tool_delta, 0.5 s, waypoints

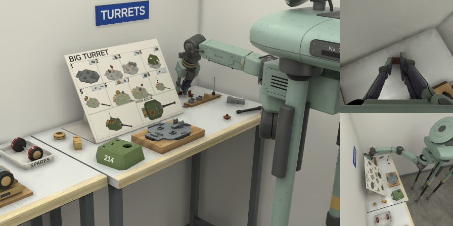R 58 583 1892, -19 87 46, 93 0 38, 18. Base. Camera 612, 1 34 94, 100 -2 0

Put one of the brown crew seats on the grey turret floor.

R483480393502502491494 B500500500
